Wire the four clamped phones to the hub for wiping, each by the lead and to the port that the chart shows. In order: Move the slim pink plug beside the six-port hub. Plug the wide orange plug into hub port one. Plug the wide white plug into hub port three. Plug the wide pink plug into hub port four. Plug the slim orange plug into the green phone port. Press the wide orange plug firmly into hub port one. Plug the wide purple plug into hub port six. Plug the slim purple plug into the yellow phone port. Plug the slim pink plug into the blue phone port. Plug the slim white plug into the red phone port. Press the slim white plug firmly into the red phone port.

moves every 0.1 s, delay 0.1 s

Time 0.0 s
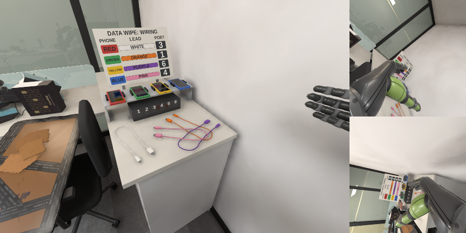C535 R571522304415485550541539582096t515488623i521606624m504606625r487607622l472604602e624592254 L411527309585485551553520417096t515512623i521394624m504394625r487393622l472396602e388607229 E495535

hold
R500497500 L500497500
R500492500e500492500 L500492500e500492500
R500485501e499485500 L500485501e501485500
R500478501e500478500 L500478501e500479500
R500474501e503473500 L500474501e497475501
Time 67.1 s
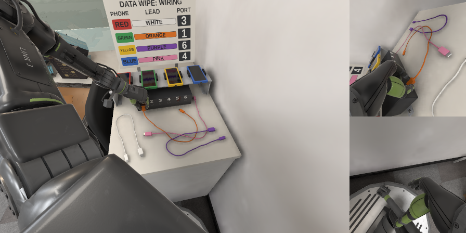C550 R550753201462581544571556457096t515488623i521606624m504606625r487607622l472604602e541626185 L461624372502598521400503495003t518465624i516439626m507454563r490457556l478458550e419516327 E537550

hold
L496501510t497466483
L496501510
L496501511t501466483
hold
L500501502500500500500
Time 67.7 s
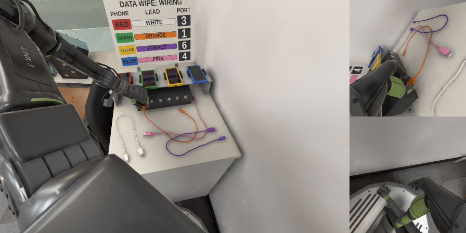C550 R550753201462581544571556457096t515488623i521606624m504606625r487607622l472604602e541626185 L461624373502598521400503494003t521464624i516439626m507454563r490457556l478458550e420516327 E537550

hold
hold
hold
hold
hold
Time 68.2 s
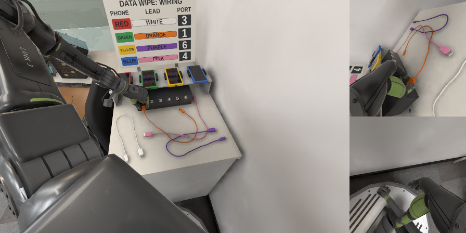C550 R550752200462581544571556457096t515488623i521606624m504606625r487607622l472604602e541626184 L461624372503598521400504495003t520464624i516439626m507454563r490457556l478458550e420516326 E537550

L500500499
L500500497
hold
Lt499469485i507535482
L501499498t500468484i507536481
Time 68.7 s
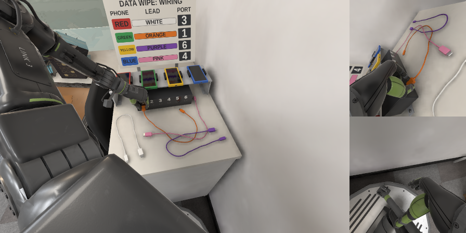C550 R550752200462582544571556457096t515488623i521606624m504606625r487607622l472604602e541626184 L461625372502598521400504495003t519464624i515439626m507454563r490457556l478458550e419516325 E537550

Lt500466483i508537480
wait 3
L500499499
hold
hold
L500499500
hold
L500499500t500469485i507535482
L499499501t499474489i506530487m500500499
Lt499471486i506533484
L499499502t500467484i507536481
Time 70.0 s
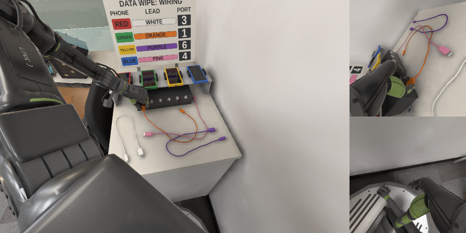C550 R550752200462581544571556457096t515488623i521606624m504606625r487607622l472604602e541626184 L461624372503598521400504495003t519465624i515439626m507454563r490457556l478458550e419516326 E537550

Lt500466483i508538480m500501500
L500499503
hold
L499499504
hold
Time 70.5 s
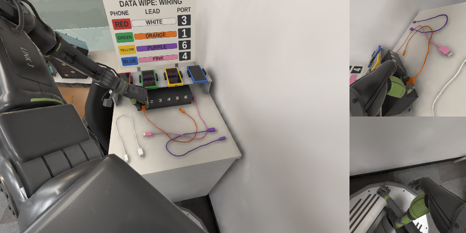C550 R550752200462581544571556457096t515488623i521606624m504606625r487607622l472604602e541626184 L461624372503598521400504495002t519464624i515438626m507455562r490457556l478458550e420516326 E537550

hold
L499499505
hold
L498500506
L498500506
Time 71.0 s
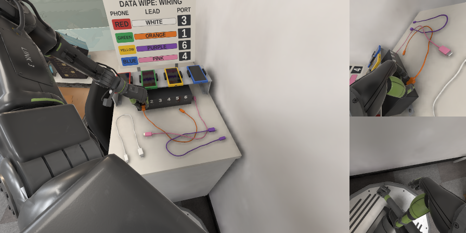C550 R550753200462581544571556457096t515488623i521606624m504606625r487607622l472604602e541626185 L461624373503598520400504495002t519464624i515438626m507455562r490457556l478458550e420516327 E537550

hold
L499500506
L498500507
L498499507
hold
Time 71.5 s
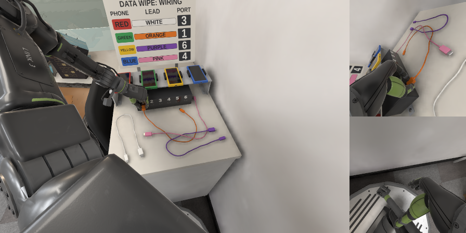C550 R550753200462581544571556457096t515488623i521606624m504606625r487607622l472604602e541626185 L461624373503598520400504495002t520464624i515438626m507455562r490457556l478458550e420516327 E537550

L498500507
L498500508
hold
L498499508
hold
Lt497467483i507538479
L498499506
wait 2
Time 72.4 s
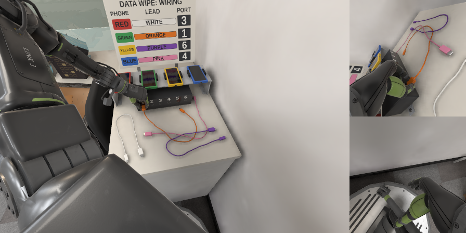C550 R550753200462581544571556457096t515488623i521606624m504606625r487607622l472604602e541626185 L461624374503598520400504495002t520464624i516438626m507455562r490457556l478458550e420516327 E537550

L499500504
L500500502
L500499501
L501499501
L501499501
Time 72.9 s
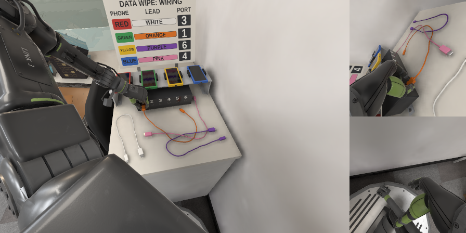C550 R550752200462581544571556457096t515488623i521606624m504606625r487607622l472604602e541626184 L461624373503598521400504495002t519464624i516438626m507455562r490457556l478458550e420516326 E537550

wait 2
Lt498482493i503521492
Lt501500500i500501500
L501499500t500502500i500498500
Lt500504500i500496500
L501499500t498510500i500491499m500500502r500501502l500501501
Lt496513500i499490499m500502507r500500504l500501503
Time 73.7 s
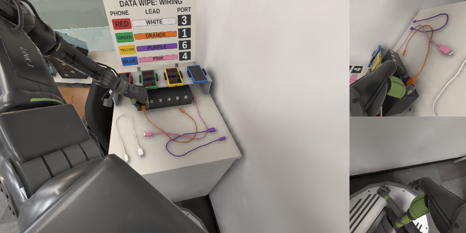C550 R550752200462581544571556457096t515488623i521606624m504606625r487607622l472604602e541626184 L461624373502598521400503494006t520467624i516435627m507455562r490457556l478458550e420516326 E537550

Lt496509500i499494499m499501509r500501504l501502506
Li499499500m499501507r500503504l500501504
Lm499500505r500503504
Lm500500502r500500503l500500502
Lm500500502r500499504
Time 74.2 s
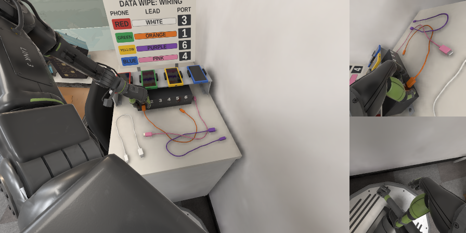C550 R550752200462581544571556457096t515488623i521606624m504606625r487607622l472604602e542626184 L461624373502598521400503495021t516478624i515427626m506457571r490460562l478460555e420516326 E537550

Lm500499502r500500502
Lr500500502l500500502
Lr500501501
hold
L501496494l501500501
L503490484
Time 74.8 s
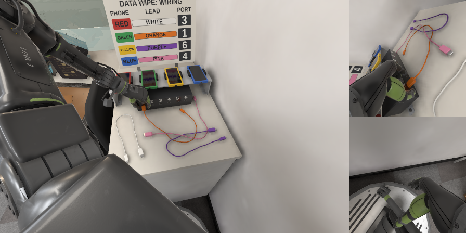C550 R550752200462582544571556457096t515488623i521606624m504606625r487607622l472604602e542626184 L461624373502598521400503495021t516478624i515428626m506456574r490460566l478460559e420516326 E537550

L505482471l501501501
L506474459500501500500
L506472454500509500500
L506475457500521501500
L505479464500528501500
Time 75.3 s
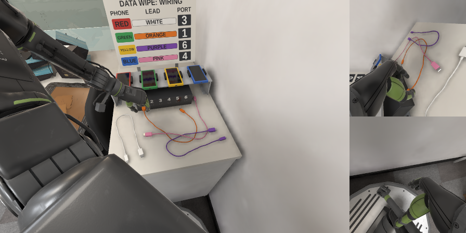C550 R551752200462581544571556457096t515488623i521606624m504606625r487607622l472604602e542626184 L464613354505598522400504504021t516478624i515428626m506456574r490460566l479461560e418502314 E537550

L503483471500531500500
L502487476500532500500e520486501
L502489478500532500500e514492502
L502490480500531500500e500500500
L501491483500531500500e495503500
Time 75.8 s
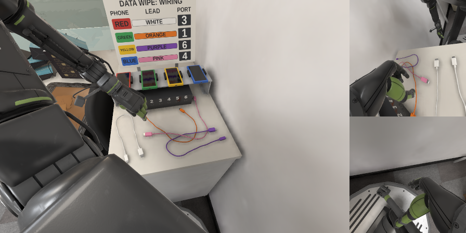C550 R550752200462582544571556457096t515488623i521606624m504606625r487607622l472604602e541626184 L465605340515597519415503553021t516478624i515428626m506456574r490460566l479461560e425495312 E537550

L501493484500531500500e496505503
L501494485500531500500e498506505
L501495486500531500500
L501496487500531500500
L501497488500531499500e500508508
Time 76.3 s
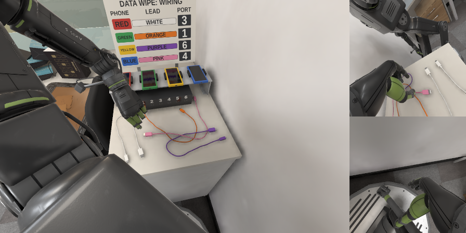C550 R550752200462582544571556457096t515488623i521606624m504606625r487607622l472604602e542626184 L466602331523597509459502591021t516478624i515428626m506456574r490460566l479461560e423497313 E537550

L501499489500530499500e498510509
L500501490500530499500e506506510
L501501490500531499500e513502511
L502502490500531499500e513503512
L502504490500530499500e506509512
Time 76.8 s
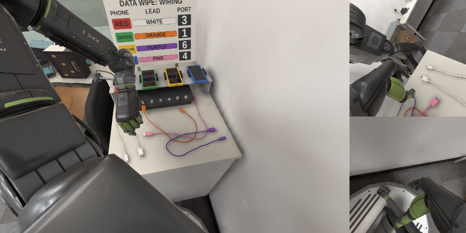C550 R550752200462581544571556457096t515488623i521606624m504606625r487607622l472604602e542626184 L466602324526596494522501598021t516478624i515428626m506456574r490460566l479461560e428500320 E537550

L501507491500530499500e506511513
L500509492500530499500
L501512492499530499500e515510516
L502516492499531499500e514515518
L502524493500529499500e520517520
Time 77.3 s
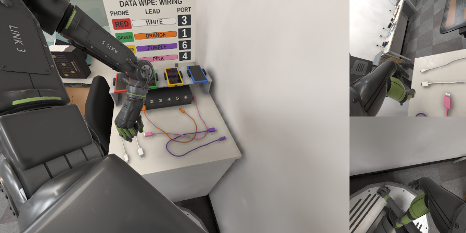C550 R550752200462582544571556457096t515488623i521606624m504606625r487607622l472604602e541626184 L466607320521596481567500574021t516478624i515428626m506456574r490460566l479461560e432505326 E537550

L502533493500526499500e522523523
L502536494499519499500e519528522
L501532496499509499500e514524516
L500522499
L500509500
